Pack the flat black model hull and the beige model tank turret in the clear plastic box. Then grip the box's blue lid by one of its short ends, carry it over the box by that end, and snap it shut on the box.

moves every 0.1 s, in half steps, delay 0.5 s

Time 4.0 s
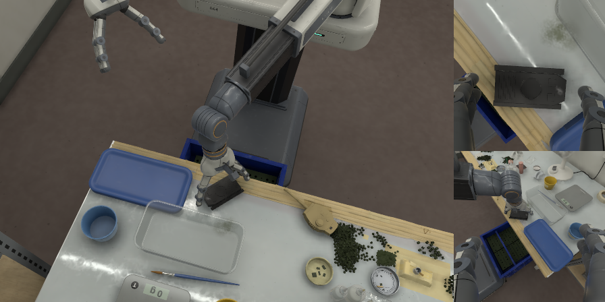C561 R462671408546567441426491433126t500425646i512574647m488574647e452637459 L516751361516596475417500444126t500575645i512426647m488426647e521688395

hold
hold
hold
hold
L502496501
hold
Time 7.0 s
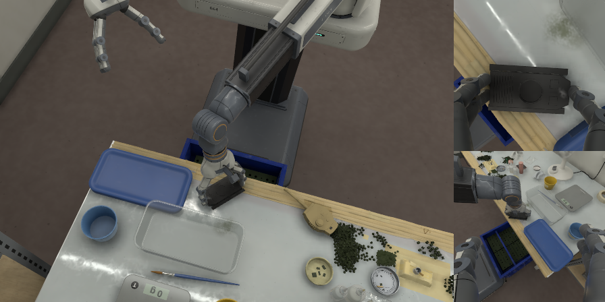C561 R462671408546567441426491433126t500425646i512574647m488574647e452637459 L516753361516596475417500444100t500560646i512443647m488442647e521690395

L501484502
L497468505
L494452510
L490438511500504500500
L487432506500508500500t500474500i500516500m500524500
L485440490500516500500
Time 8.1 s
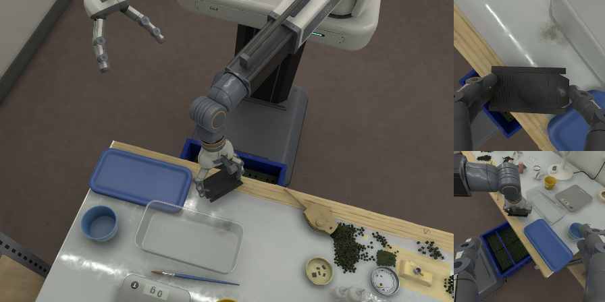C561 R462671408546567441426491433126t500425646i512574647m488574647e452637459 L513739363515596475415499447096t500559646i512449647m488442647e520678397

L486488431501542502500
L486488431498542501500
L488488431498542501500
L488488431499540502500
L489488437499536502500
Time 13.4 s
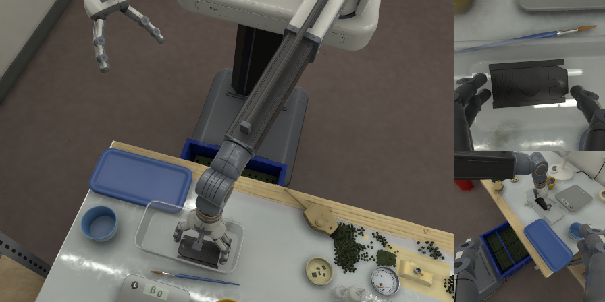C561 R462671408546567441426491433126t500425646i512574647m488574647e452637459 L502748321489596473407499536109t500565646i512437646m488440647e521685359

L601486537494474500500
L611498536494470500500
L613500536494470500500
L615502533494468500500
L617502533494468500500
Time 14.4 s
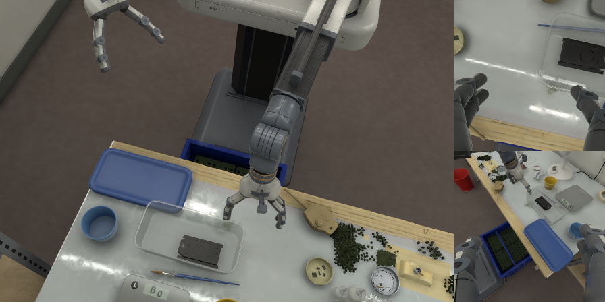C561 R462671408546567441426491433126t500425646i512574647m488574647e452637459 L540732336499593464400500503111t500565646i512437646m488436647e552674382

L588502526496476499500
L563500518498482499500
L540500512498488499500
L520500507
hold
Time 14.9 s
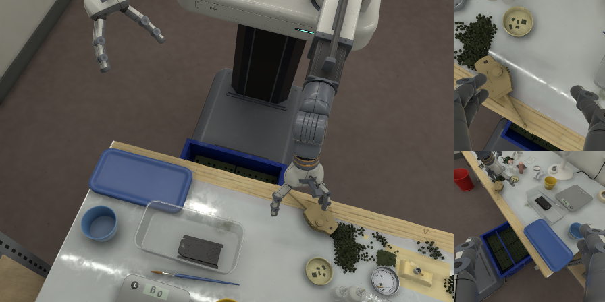C561 R462671408546567441426491433126t500425646i512574647m488574647e452637459 L569733344510591460403500476111t500565646i512437646m488436647e571675393

hold
hold
L503506495t500492500i500509500m500509500
L505516488t500497501i500503501m500502501
L509532479t500490501i500508501m500507501
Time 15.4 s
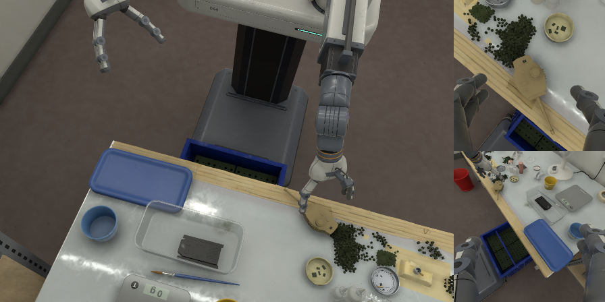C561 R462671408546567441426491433126t500425646i512574647m488574647e452637459 L581734347515590459406499465111t500565646i512437646m488436647e577676396

L510542475t500496500i500505500m500504500
L509550479t500494499i500503499m500503499
L505550488t500501499i500503499m500503499
L503546495t500500499m500503500
L502538499t500499500
L501524502t500492501i500507501m500507501
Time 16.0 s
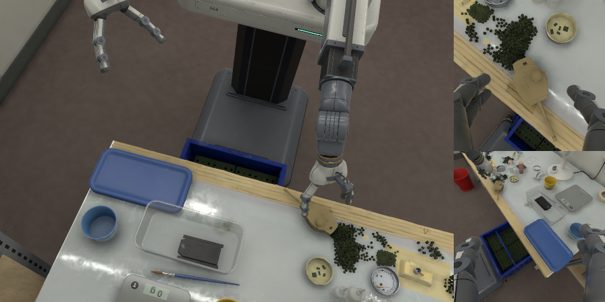C561 R462671408546567441426491433126t500425646i512574647m488574647e452637459 L583739344515590459406500465097t500557647i512443647m488442647e578681392

L501512502t500499500i500500501m500501500
L501504502i500499500
hold
hold
Lm500499500
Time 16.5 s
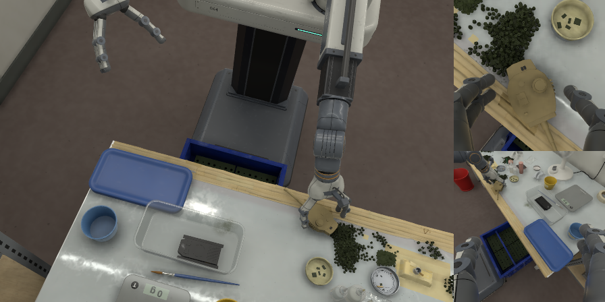C561 R462671408546567441426491433126t500425646i512574647m488574647e452637459 L584751341515590459406500465090t500554646i512448646m488447647e578690390

Lt500495500i500504500m500504500
Lt500494500i500505500
L500498500i500505500m500504500
Li500505500m500505500
Li500505500
Lt500498500i500505500m500505500
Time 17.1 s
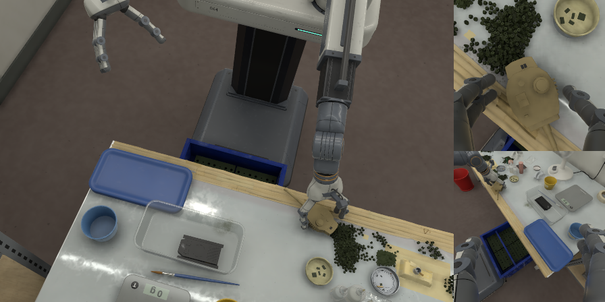C561 R462671408546567441426491433126t500425646i512574647m488574647e452637459 L584752342515590459406500465087t500553646i512448646m488449647e578691390

Lt500497500i500505500m500505500
Lt500497500i500505500m500505500
Lt500497500i500505500m500505500
Lt500497500i500505500m500505500
Lt500495500i500505500m500505500
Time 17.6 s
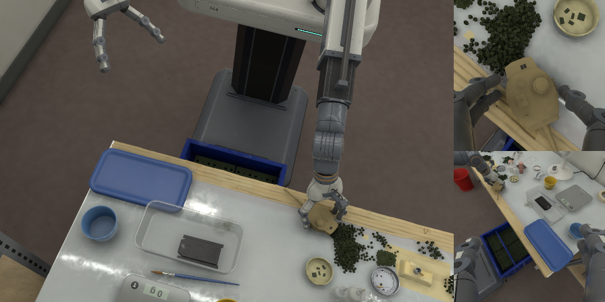C561 R462671408546567441426491433126t500425646i512574647m488574647e452637459 L584752341515590459406500465074t500547646i512457646m488456647e578691390

Lt500495500i500505500m500505500
Lt500499500i500505500m500505500
Lt500498500i500501500m500502500
Lt500493499i500504499m500504499
Lt500488499i500506499m500507499
Lt500487499i500508499m500508499
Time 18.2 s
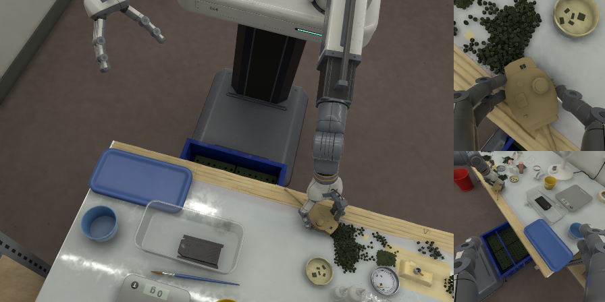C561 R462671408546567441426491433126t500425646i512574647m488574647e452637459 L584752341515590459406500465062t500543646i512463647m488463647e578691390

Li500509499m500510499
Lt500488498m500510498
hold
hold
hold
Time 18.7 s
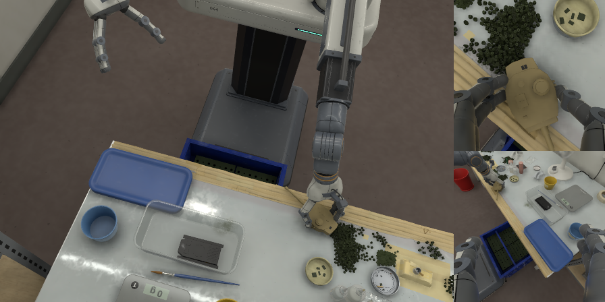C561 R462671408546567441426491433126t500425646i512574647m488574647e452637459 L584752341515590459406500465059t500541645i512465646m488464647e578691390

hold
hold
hold
L501492502
L499484502
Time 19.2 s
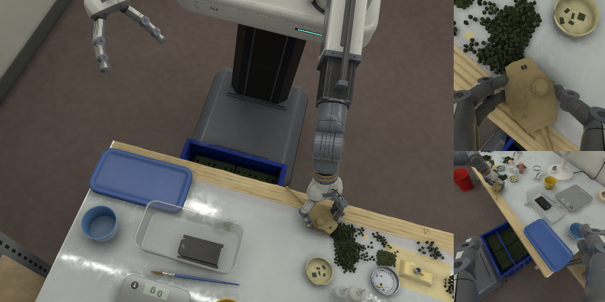C561 R462671408546567441426491433126t500425646i512574647m488574647e452637459 L584752341515590459406500465059t500540645i512465647m488464647e578691390

L498470507
L495456512
L487440514
L475434513
L456438506499498498500
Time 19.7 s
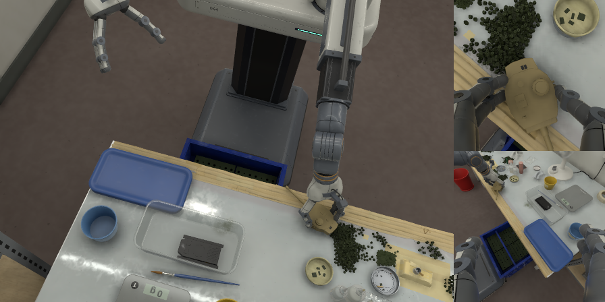C561 R462671408546567441426491433126t500425646i512574647m488574647e452637459 L584751342515590459406500465059t500540645i512465647m488464647e578690390

L437450496
L414466482500498500500
L401480471499498502500
L391486465
L391488463498498501500
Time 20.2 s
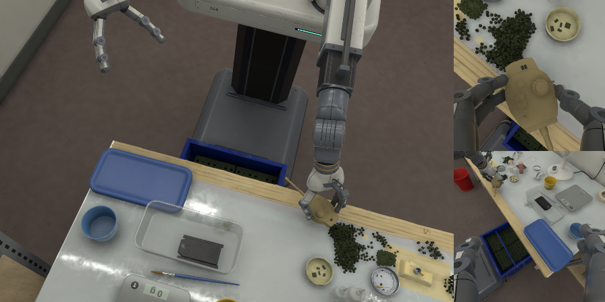C561 R462671408546567441426491433126t500425646i512574647m488574647e452637459 L580739344515590459406500465059t500540645i512465647m488464647e574679393

L391488463498498501500
L391490465
L391488465499498502500
L391488463
L391488463499498502500
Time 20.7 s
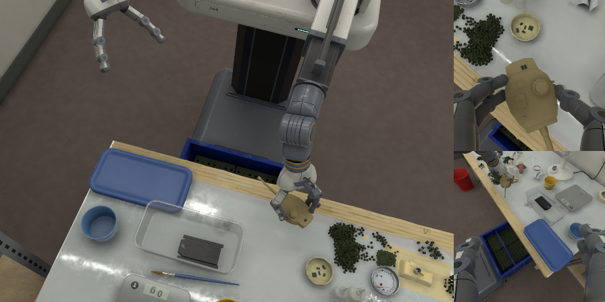C561 R462671408546567441426491433126t500425646i512574647m488574647e452637459 L556732338516590459407499463059t500540645i512465647m488464647e553675385

L394488466498498501500
L405488470498498501500
L419490474
L441492481499500502500
L462494489
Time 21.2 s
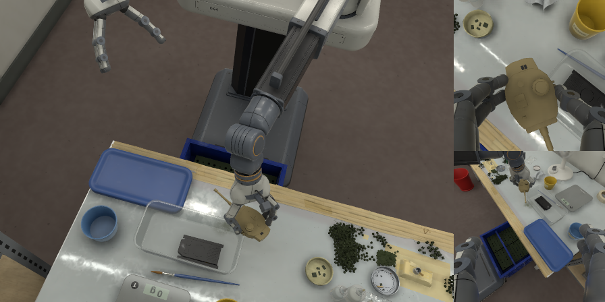C561 R462671408546567441426491433126t500425646i512574647m488574647e452637459 L528729328516589458408499461059t500540645i512465647m488464647e528674374

L482496496
hold
L502496499
hold
hold
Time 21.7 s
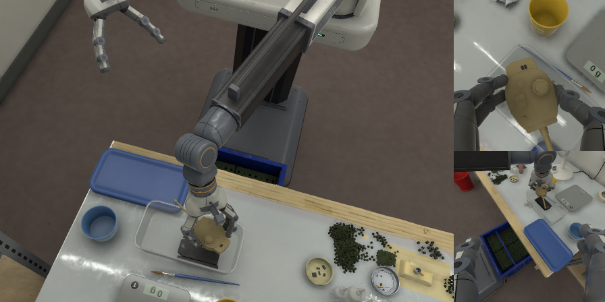C561 R462671408546567441426491433126t500425646i512574647m488574647e452637459 L507728321516589458408498460059t500540645i512465647m488464647e511673367

hold
L504506499500498500500
L505516495
L506532492
L506546492
L505558497
L502558499498498501500
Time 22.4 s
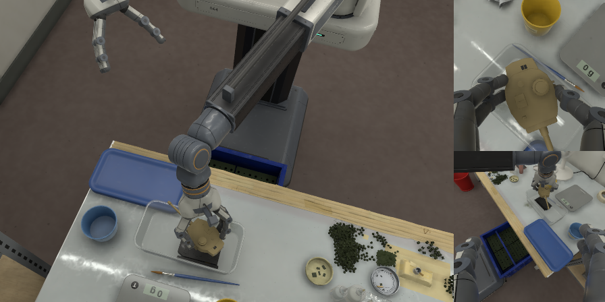C561 R462671408546567441426491433126t500425646i512574647m488574647e452637459 L506727321516589457408497460059t500540645i512465647m488464647e510673367

L501552502
L501540502
L502526501
L502514501
hold
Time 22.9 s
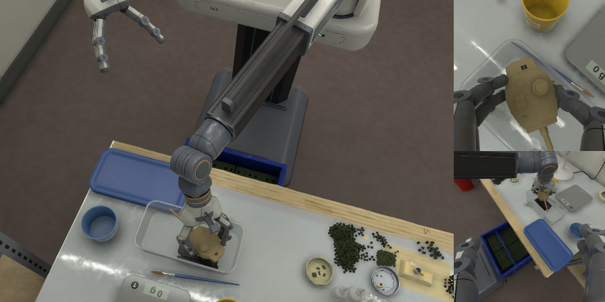C561 R462671408546567441426491433126t500425646i512574647m488574647e452637459 L507737319516589458409497459059t500540645i512465647m488464647e511681365

hold
hold
Lt500494500i500505500m500505500
Lt500499500i500500501m500500501
Lt500501500i500498500m500498500
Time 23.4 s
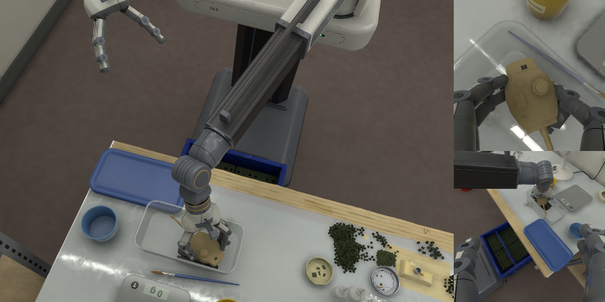C561 R462671408546567441426491433126t500425646i512574647m488574647e452637459 L507747319517589457409497459059t500540645i512465647m488464646e510689365

Lt500503500i500497500m500498500
Lt500504500i500496500m500497500
Li500497500m500497500
Lt500501500i500495500m500496500
Lt500499500
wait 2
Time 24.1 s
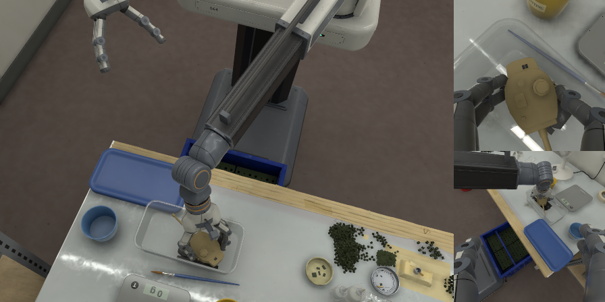C561 R462671408546567441426491433126t500425646i512574647m488574647e452637459 L507747319517589457409497459066t500544645i512461647m488461647e510690365

R497502497497496503500t500504500i500496500m500496500 L501492502
R492508492491492506500t500512500i500488500m500488500 L501482502502502501500
R482516488484484510500 L499468502
R475524484477478514500t500510499i500490499m500490499 L499454504
R467534476470474520500t500507499i500490499m500490499 L497438511500502500500
R459542472465470524500t500506500i500489500m500489500 L493426520500506500500
R457548472462470527500t500506500i500488500m500488500 L489422530500514500500
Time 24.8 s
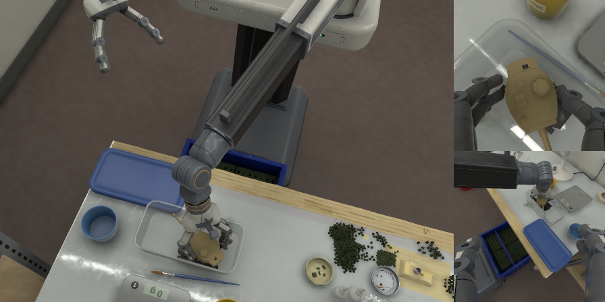C561 R461672407546566441428488431120t500430646i512568647m488568647e451638459 L506746319516589458409497459069t500544645i512457647m488458647e511688365

R453554473460470529500t500506500i500487500m500487500 L487426537500524500500
R454558475461472531500t500508500i500488500m500488500 L488432540499534498500
R454560477459474532500t500508500i500488500m500488500 L486438541499544498500
R453564479459478534500t500509500i500490500m500490500 L486442541499552498500
R454568481460480536500t500509500i500495500m500495500 L488444539499554498500
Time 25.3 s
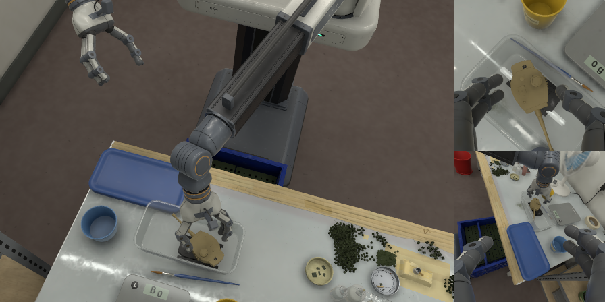C561 R452681400550558435450458424090t500443646i512551647m488551647e441649455 L505731323514589457407497464069t500544645i512457647m488458647e511675369

R454572483460480538500t500509500i500496500m500496500 L490452534500548500500
R455576487460482538500t500511500 L491460527500540500500
R454582490461484539500t500505499i500494499m500494499 L493472520502528499500
R457586493461486541500t500502500i500499500m500499500 L495478514502518499500
R457588495464490543500t500504500i500497500m500497500 L500488506500510500500
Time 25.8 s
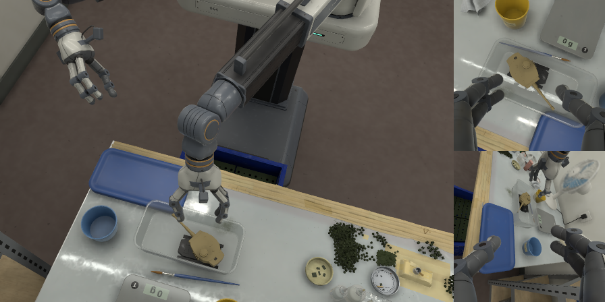C561 R440698394550547428483423438062t500456646i512535647m488535647e430667452 L501716333498589454400499502069t500544645i512457647m488458647e517663381

R460588498466492542500t500512498i500493499m500493499
R467582501471494539500t500502500i500502500m500502500
R474570503476494533500 L502498501
R482550503482496526500i500505501m500505501
R488532503488498518500
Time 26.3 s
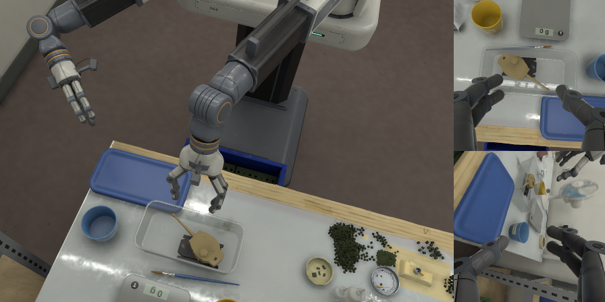C561 R428719391546537420519407468049t500465645i512531646m488531646e420690453 L499709337488589457403499525069t500544645i512457647m488458647e520657384

R497514503
R501502502
hold
hold
hold
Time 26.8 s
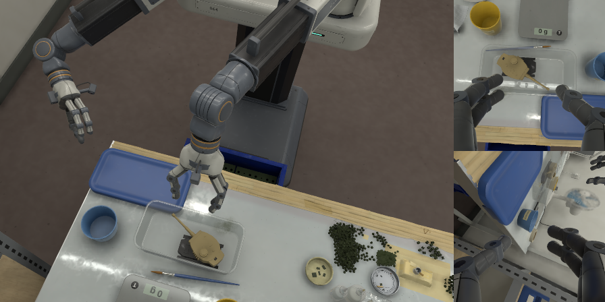C561 R421735391541532415544411488048t500467645i512532647m488532647e416706455 L499709337488589456403499525069t500544645i512457647m488458647e521657384

hold
R502494501
hold
R502494501
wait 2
R502508499 Lt500496500i500504500m500504500
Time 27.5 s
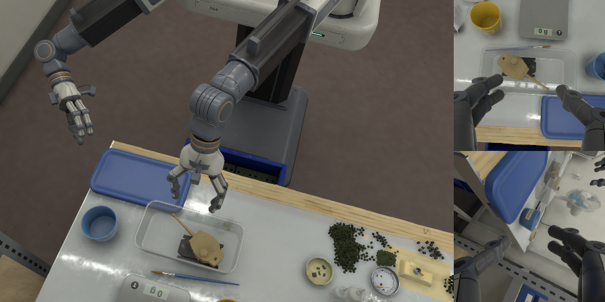C561 R421736391541532415545411488048t500467645i512533647m488533647e416706455 L499709337488589456403499525069t500544645i512457647m488458647e521657384

R503520495 Lt500495500i500505500m500505500
R504538491 Lt500495500m500505500
R505550486500498500500 Lt500495500i500505500m500505500
R507560486 Lt500495500i500505500m500505500
R507562486501498502500 Lt500495500i500505500m500505500
R508562485501498502500 Lt500495500i500506500m500505500
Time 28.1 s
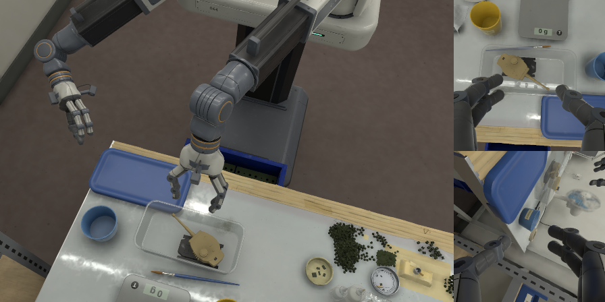C561 R421737391541532415545411488048t500467645i512533647m488533647e416708454 L499709337488589456403499525066t500542645i512459647m488460647e521657384

R507554481 Lt500495500i500506500m500505500
R510538477500498500500 Lt500495500i500506500m500505500
R510518483 Lt500495500i500506500m500505500
Lt500495500i500506500m500506500
Lt500495500i500506500m500506500
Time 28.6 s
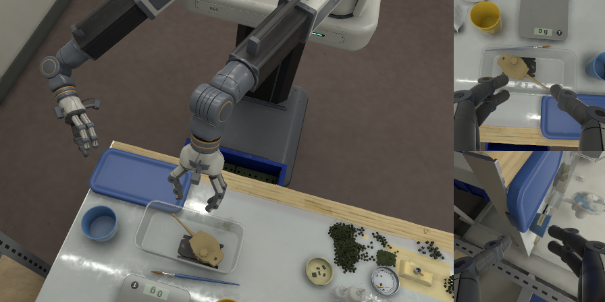C561 R422751387542532415545412489049t500467645i512533647m488533647e416721450 L499709337488589456403499525051t500535645i512466647m488467647e521657384

Lt500495500i500506500m500506500
Lt500495500i500506500m500506500
Lt500495500i500506500m500506500
Lt500495500i500506500m500506500
Lt500495500i500506500m500506500
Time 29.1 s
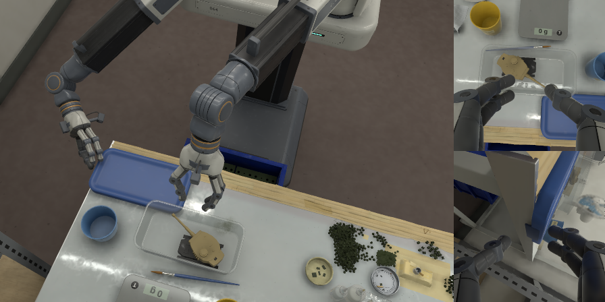C561 R424759383543532416545411489049t500467645i512533647m488533647e416726447 L499709337488589456403499525036t500527645i512475647m488474647e521657384

Lt500495500i500506500m500506500
Lt500495500i500506500m500506500
Lt500495500i500507499m500506499
Lt500495500i500507499m500506499
Lt500495500i500506500m500505500
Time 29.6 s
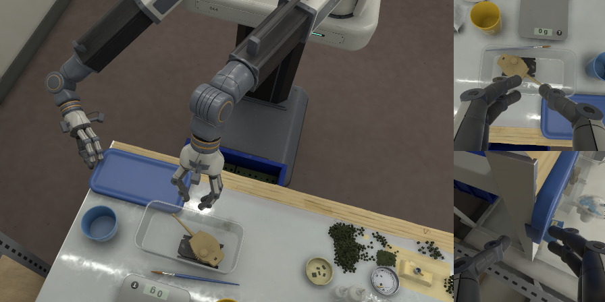C561 R424759383543532416545412489049t500467645i512533647m488533647e416726447 L499709337488589456403499525019t500520645i512484647m488483647e521657384

Lt500495500i500504500m500504500
R503498497 Lt500495500m500504500
R508500490 Lt500499500m500501500
R510500483502498499500 Lt500497499i500503499m500503499
R513502478501498498500 Lt500493497i500506498m500506498
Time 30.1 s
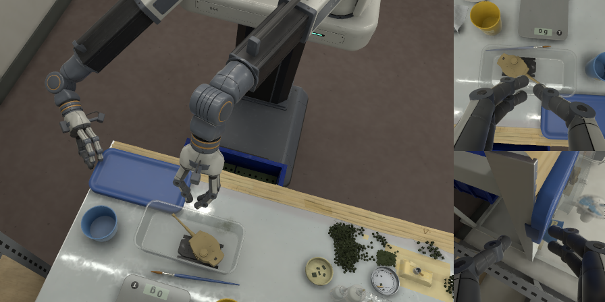C561 R424759383543532416545412489049t500467645i512533647m488533647e416726447 L499709337488589456403499525002t500512645i512493647m488492646e521657384

R513502480 Lt500490495i500508496m500508496
R511502487 Lt500493497i500505498m500505498
R507498494 Lt500499500i500501500m500501500
Lt500499500
R502496499 Li500501499
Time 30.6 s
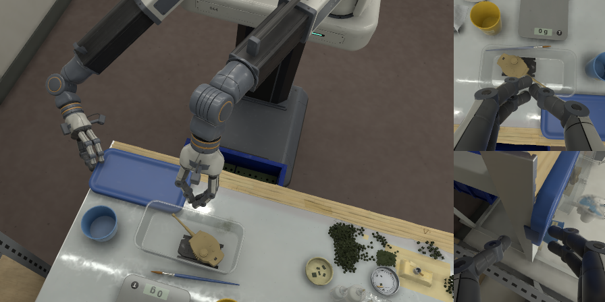C561 R425759381544533416545411489049t500467645i512533647m488533647e417726444 L499709337488589456403499525000t500507645i512497646m488496646e521657384

Li500501499
hold
hold
hold
hold
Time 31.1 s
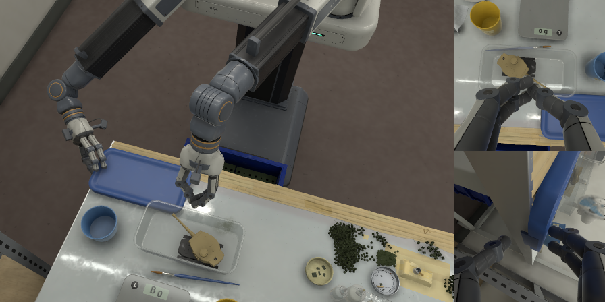C561 R427760378544532416544411489049t500467645i512533647m488533647e418727442 L499709337488589456403499525000t500506645i512497646m488497646e521657384

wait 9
Rt500504500i500496500m500496500
R501498502t500505500i500495500m500495500
Ri500495500m500495500
Rt500505500i500495500m500495500
Rt500505500i500498500m500495500
Ri500500499m500495500
Rt500504500m500495500
Rt500504500m500499500
Rt500504500
Rt500504500i500501500
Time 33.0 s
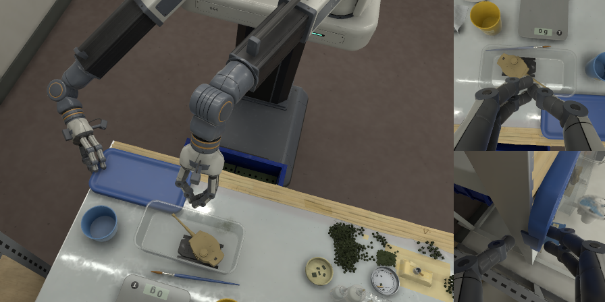C561 R427760378544532416544411489036t500474645i512528647m488526647e418727442 L499709337488589456403499525000t500506645i512497646m488497646e521657384

Rt500504500
Rt500504500
Rt500504500
Rt500504500
Rt500499500m500498499
R501496502500498500500t500506497i500495499m500492498
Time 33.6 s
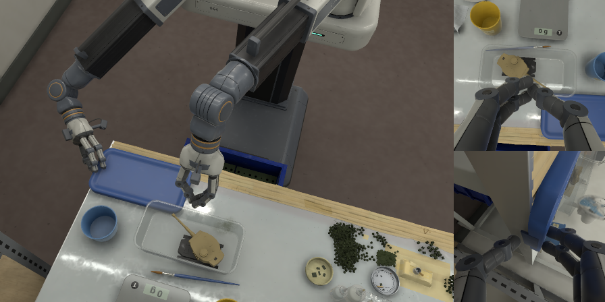C561 R427760378544532416544411489029t500481645i512529646m488524647e418727442 L499709337488589456403499525000t500506645i512497646m488497646e521657384

Rt500510496i500491499m500489497
Rt500510496i500492499
Rt500512495i500492498m500489497
Rt500514494i500490498m500487496
Rt500515493i500489497
Rt500513494i500488497m500485495
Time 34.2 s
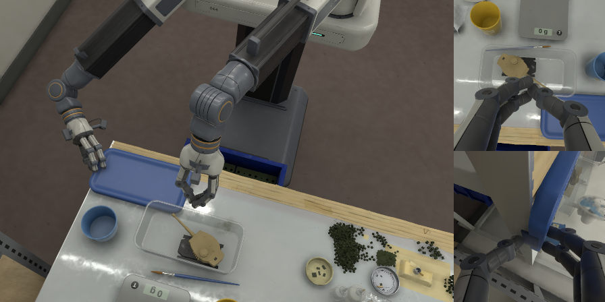C561 R427760378545532417544411489023t500485645i512527646m488523647e417727442 L499709337488589456403499525000t500506645i512497646m488497646e521657384

Rt500512494i500487496m500485495
Rt500514493i500485495m500484494
Rt500516492i500484495m500482494
hold
hold
hold
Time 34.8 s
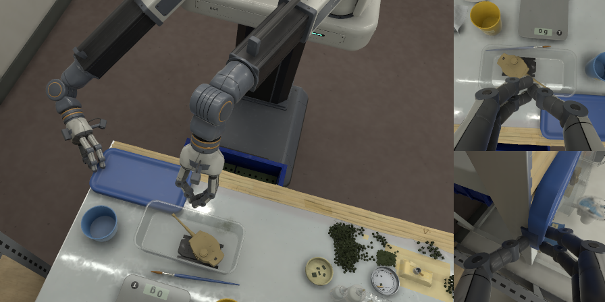C561 R427759378545532417544411489014t500491642i512525646m488520646e417727442 L499709337488589456403499525000t500506645i512497646m488497646e521657384

hold
R502498501
R503492503
R504480507
R505466509t500515492i500487496m500485494
R505452511499500496500t500516491i500487496m500485494
R507442511t500518490i500486496m500484494
R512432507498500494500t500519490i500485496m500482494
R518430504
R520432499
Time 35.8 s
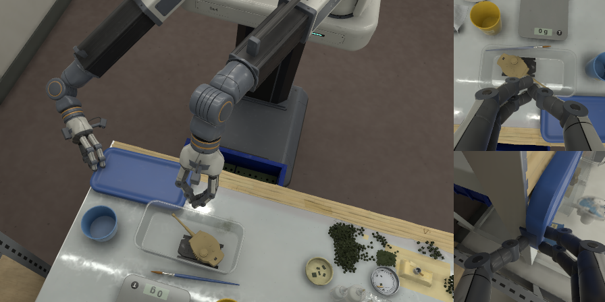C561 R427757379545533417545411489013t500491643i512524646m488519646e418724443 L499710337488589456403499525000t500506645i512497646m488497646e521657384

R520440499
R516454498
R510470499498500499500
R506484498
hold
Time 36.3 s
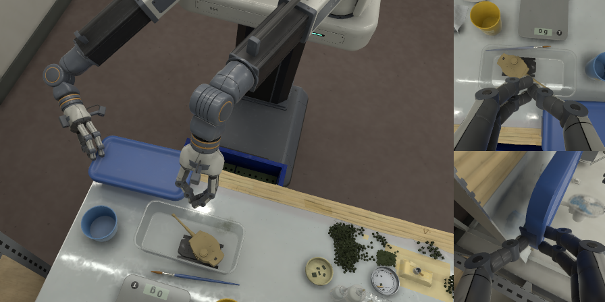C561 R430742380546531417542410489013t500491643i512523646m488519646e421711445 L499709337488589456403499525000t500506645i512497646m488497646e521657384

hold
hold
hold
hold
hold
